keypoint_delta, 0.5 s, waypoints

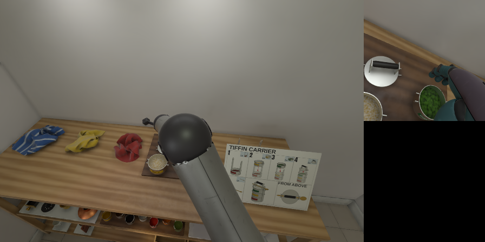R -51 666 570, -5 99 -11, 39 12 91, 96, tips 15 -27 115, 21 120 115, 4 121 117, -13 121 113, -29 117 92. Base. Camera 876, 0 67 75, 100 0 0

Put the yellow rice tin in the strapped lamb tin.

R404612499490497497500503492t500500500i500500499m500500500r500501500 B500500500
